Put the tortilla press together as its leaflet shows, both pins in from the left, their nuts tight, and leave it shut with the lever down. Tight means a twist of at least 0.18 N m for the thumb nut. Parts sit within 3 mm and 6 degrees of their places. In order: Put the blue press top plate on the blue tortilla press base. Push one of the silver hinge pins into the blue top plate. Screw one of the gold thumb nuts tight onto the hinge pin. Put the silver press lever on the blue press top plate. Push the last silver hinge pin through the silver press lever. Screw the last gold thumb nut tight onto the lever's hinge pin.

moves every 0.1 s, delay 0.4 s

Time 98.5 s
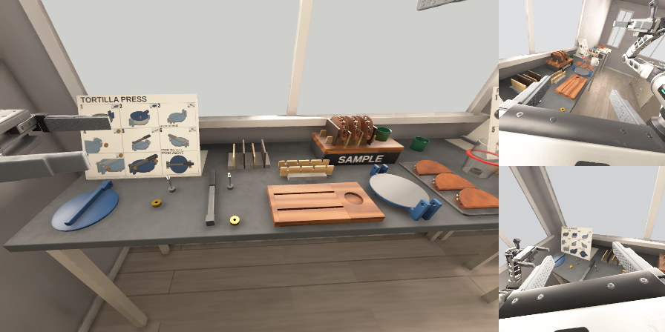C536 R532492303435518574575501566110e619532269 L449528305592512537537498407110e390583248 E498536

hold
L498502501499499500500
L495504503498498501500
L485511509495494504500
L473521516492488506500
L461531522488483508500
L453537527485480510460
L449539529484479511460
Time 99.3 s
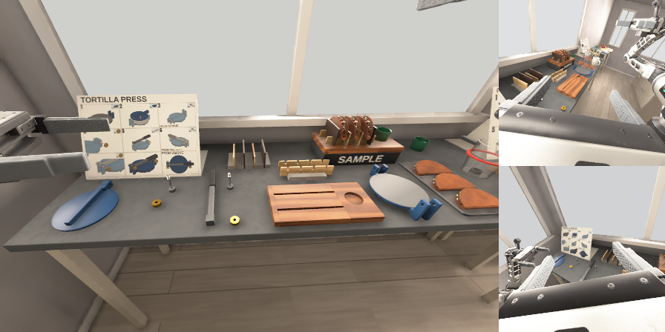C536 R532492303435518574575502566110e619532269 L446530307590516540541496409110e389582246 E498536

L449540528484478512460
L448540527484478512476
L447540527484478512500
L447540526484478512500e488480500
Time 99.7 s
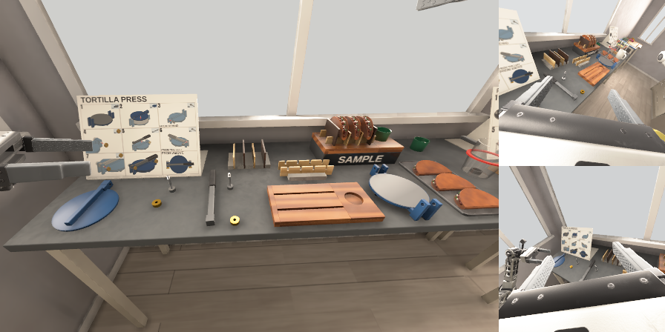C536 R532492303435518574575502566110e619533269 L427545318573537558566486426074e384578238 E498536

L447539526484478512500e489479505
L447539525484478511500e490477510
L446539524484477511500e493479516
L450535522486479511500e498487522
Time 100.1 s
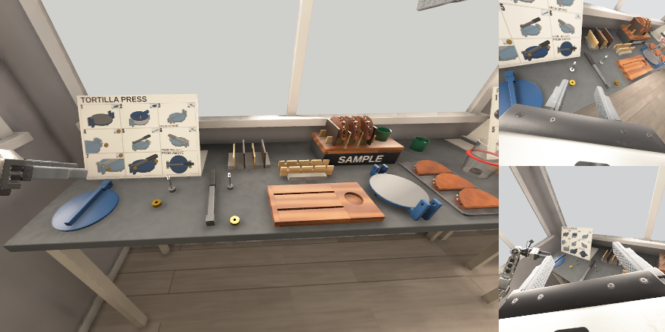C536 R532492303435518574575501566110e619532269 L404563329544562565588485454050e378570235 E498536

L457529519488482510500e503495526
L471522513491487507500
L484514508495493504500
L494509504498497502500
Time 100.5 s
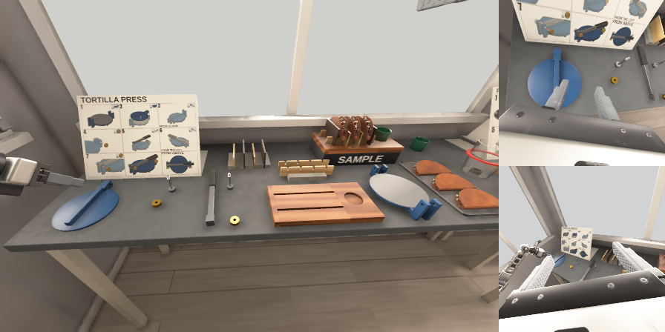C536 R532492303435518574575501566110e619533269 L382579340513581557599493487050e375562242 E498536

L499508503
L500508503
L500508502
L501506502
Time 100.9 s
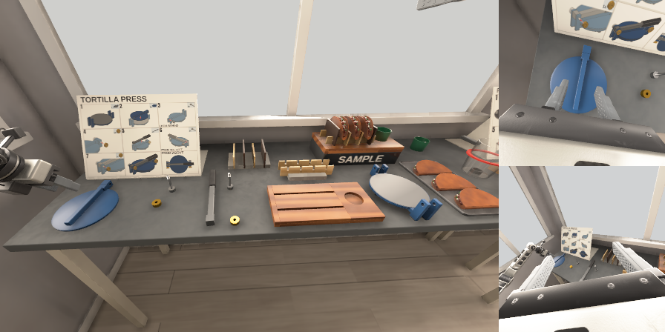C536 R532492303435518574575502566110e619532269 L373586343501587550600499500050e377562248 E498536

L501504501
L500502501
hold
hold
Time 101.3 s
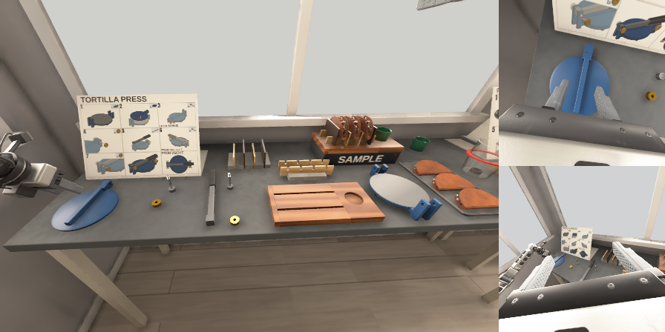C536 R532492303435518574575502566110e619532269 L373589344500587550600500500050e377563248 E498536

L500501500
L501505501
L501510502
L502517504
L502522505
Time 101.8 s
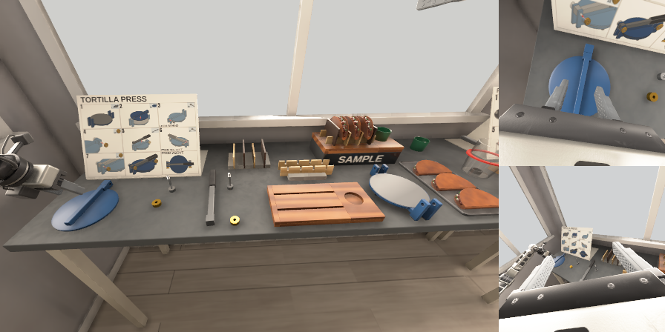C536 R532492303435518574575502566110e619532269 L373590345500587550600500500050e378564248 E498536

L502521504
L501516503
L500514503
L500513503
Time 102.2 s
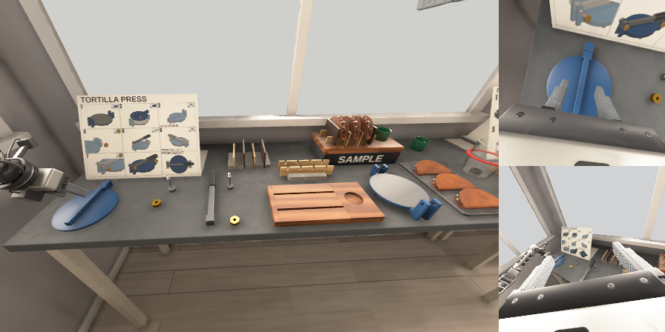C536 R532492303435518574575502566110e619532269 L374595346500587550600500500050e379566249 E498536

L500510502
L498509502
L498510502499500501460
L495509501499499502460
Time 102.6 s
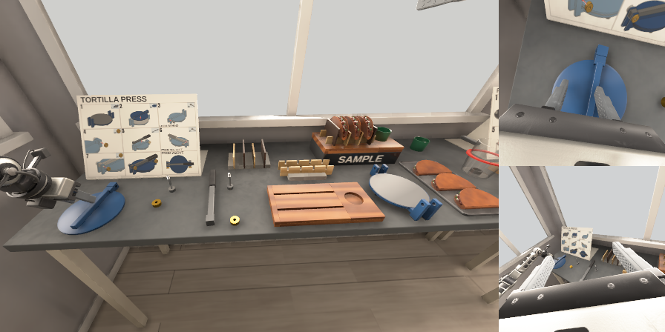C536 R532492303435518574575502566110e619532269 L374602347500587550600500500050e380568249 E498536

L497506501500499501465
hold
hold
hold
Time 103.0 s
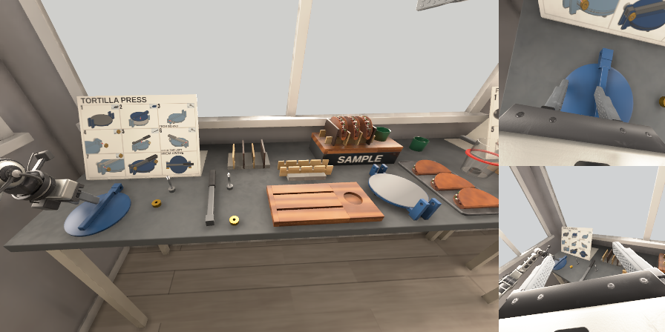C536 R532492303435518574575502566110e618533269 L374605348501587550600499500020e380569250 E498536

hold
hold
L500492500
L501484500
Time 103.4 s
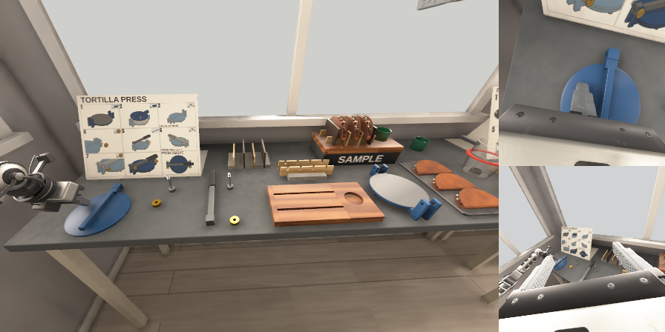C536 R532492303435518574575502566110e619532269 L374605348500587550600500500000e381569249 E498536

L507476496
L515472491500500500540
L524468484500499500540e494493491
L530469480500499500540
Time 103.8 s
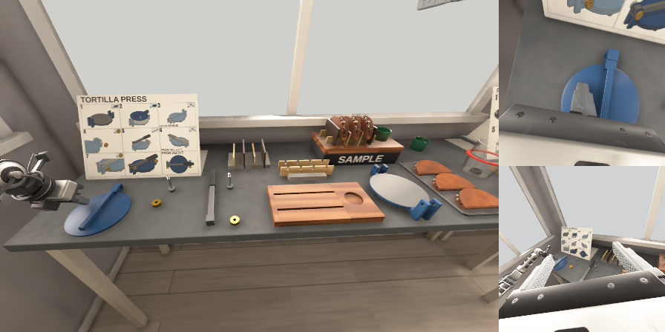C536 R532492303435518574575502566110e619532269 L374602348500587550600500500000e380568249 E498536

L522481485500499500513
L511495494
L504504500
L501507501
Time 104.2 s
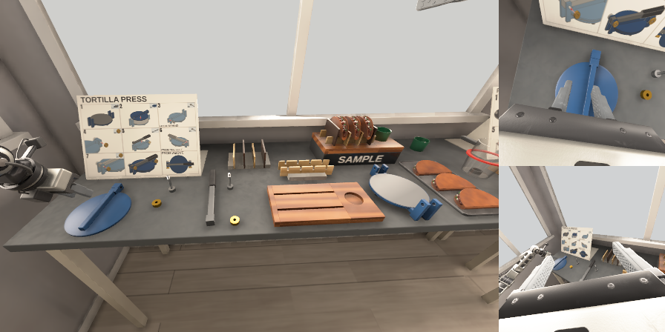C536 R532492303435518574575502566110e619533269 L382590343499586550600500501047e378565247 E498536

L500508501
L500508502
L500506501
hold
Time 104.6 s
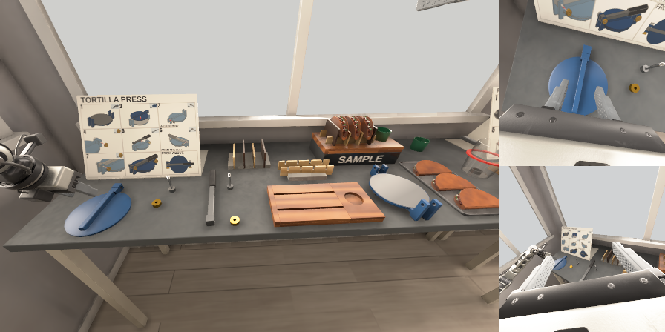C536 R532492303435518574575502566110e619533269 L386588340499586550600500502050e377565245 E498536

L500500500
hold
hold
L500506501
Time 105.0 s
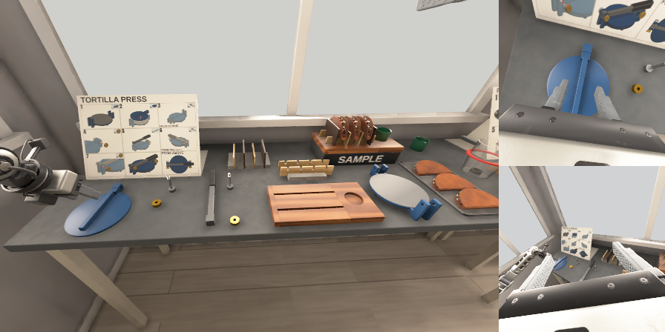C536 R532492303435518574575502566110e619533269 L386591341499586550600500502050e377565245 E498536

L500512503
L500517504
L500519504
L500518504
L500516503
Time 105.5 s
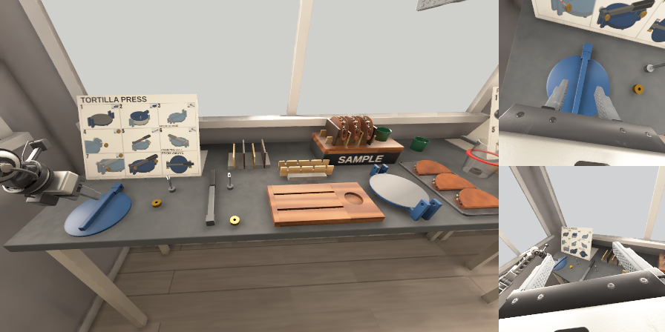C536 R532492303435518574575501566110e619533269 L386593341499586550600500502050e378566245 E498536

L500514503
L500512503
L500508502
L500505501
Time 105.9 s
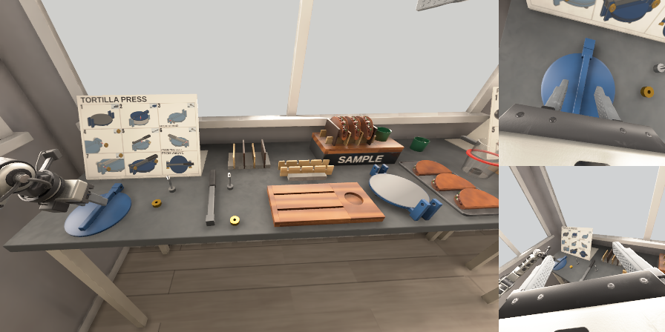C536 R532492303435518574575502566110e619533269 L386601343499586550600500502050e379569245 E498536

hold
hold
L500499500500500500460
L500499500500500500460
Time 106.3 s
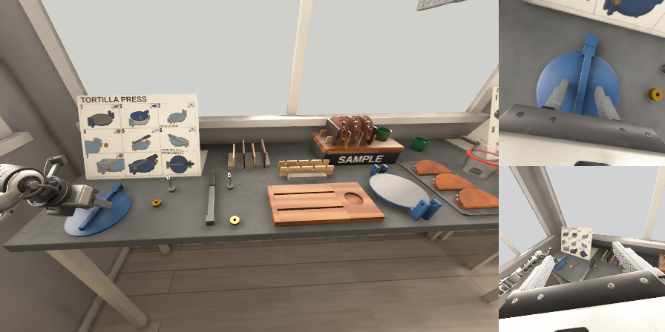C536 R532492303435518574575502566110e619533269 L386604344499586550600500502050e380570245 E498536

L500500500500500500460
L500500500500500500483
hold
hold
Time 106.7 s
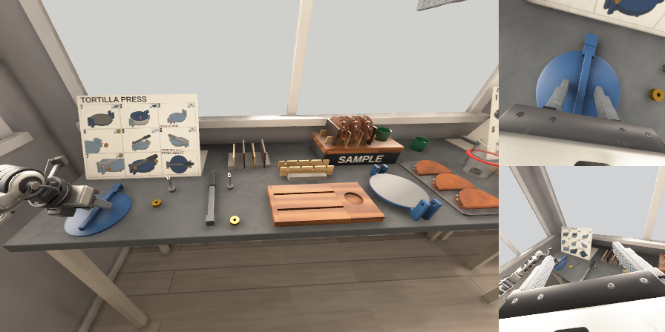C536 R532492303435518574575502566110e619533269 L387605344499587550600500502017e380570246 E498536

L500494500
L500487500
L502475499
L506465499502502500500
L521464496504506498500
L537473491505510497500e499501494
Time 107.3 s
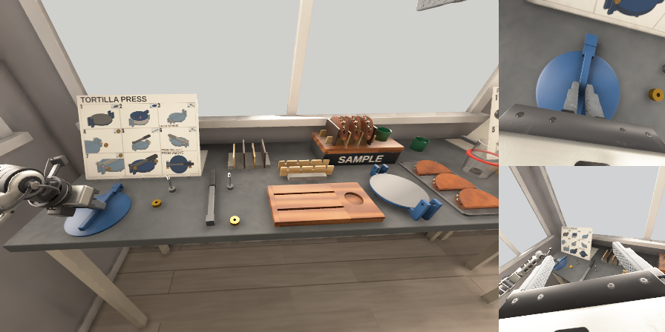C536 R532492303435518574575502566110e619532268 L387604343499587549600500502014e380570245 E498536

L554478487508514496500e501506491
L566479485509517495500e502507492
L572477483509518495500e503507497
L573476482508518494500
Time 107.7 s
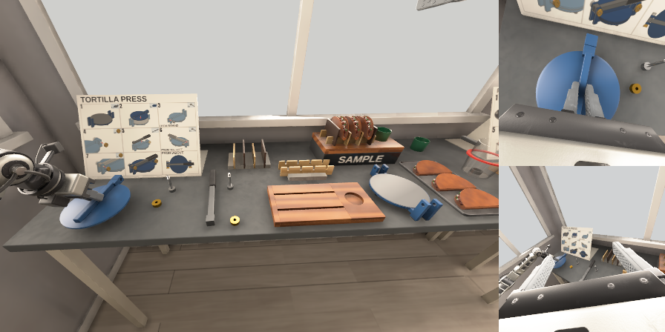C536 R532492303435518574575502566110e619532268 L395593342506585552600497493014e379568245 E498536

L571479481507515495500
L568480481506511496500
L566482480504506497500
L563483480
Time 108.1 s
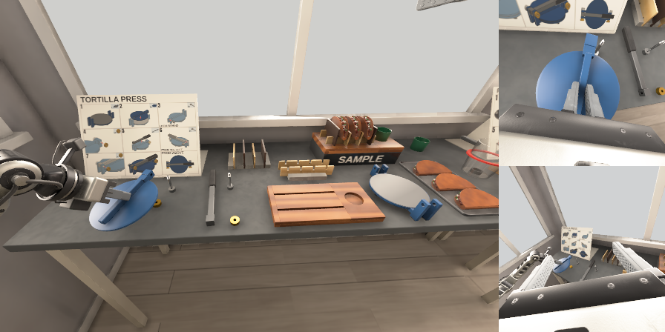C536 R532492303435518574575502566110e619532268 L424585334525578557594493468014e381571244 E498536

L561485479
L560486479500498499500e541516543
L558488478498494500500e545505550
L554489478497490501500e542486555
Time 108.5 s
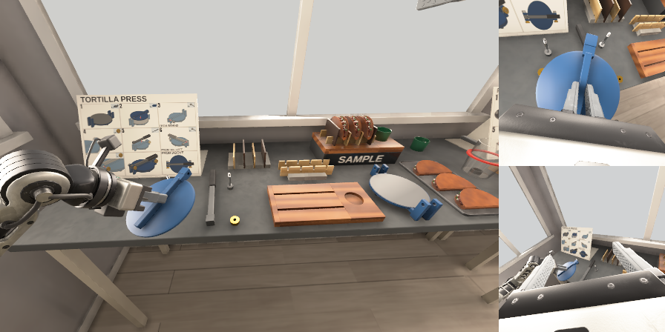C536 R532492303435518574575502566110e619532268 L449579327533575558591492459014e385575251 E498536

L545492480496487502500e540476552
L537493481495487503500e542474545
L535494482495487503500e537456544
L537493481495485503500e535435545
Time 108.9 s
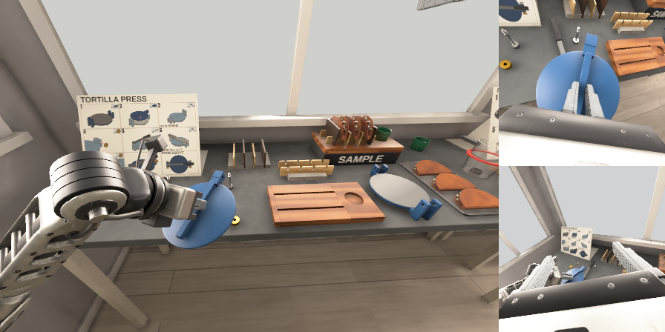C536 R532492303435518574575502566110e619532268 L474576318528577558593492465014e402580270 E498536

L538493481495484503500e544429537
L536492481496485503500e548441524
L533492483497488503500e546457513
L524493488498493502500e534471505
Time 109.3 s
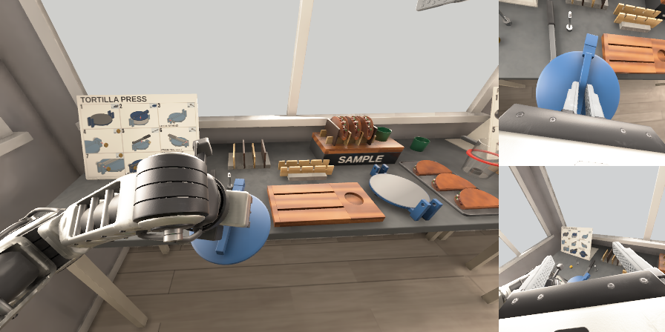C536 R532492303435518574575502566110e619532268 L493574309510583555599495489014e425559295 E498536

Re502499498 L513495494499497500500e516483502
Re501498498 L504495498e504491501
Le502495500
L500495499501500500500
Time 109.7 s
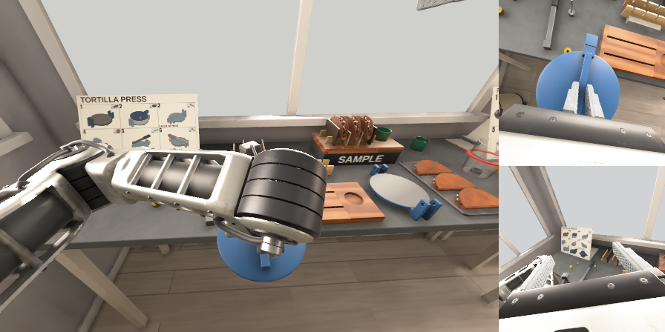C536 R532492303435518574575502566110e619533268 L507573302496587550600500507014e443540302 E498536

hold
hold
B500500497
B500500491
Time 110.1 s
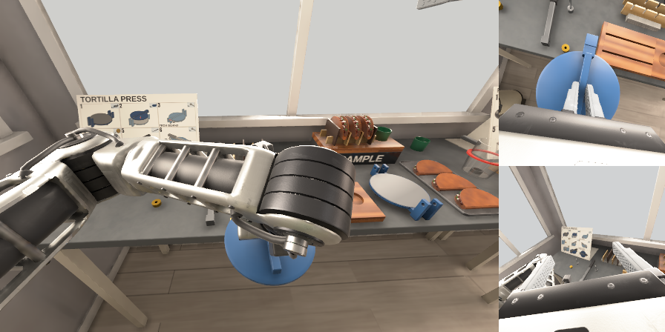C536 R532491303435518574575502566110e619532268 L508572302496587550600500508014e445537302 E498536

B500500483
B500500474
L501496499 B500500466
R501500499 B500500459
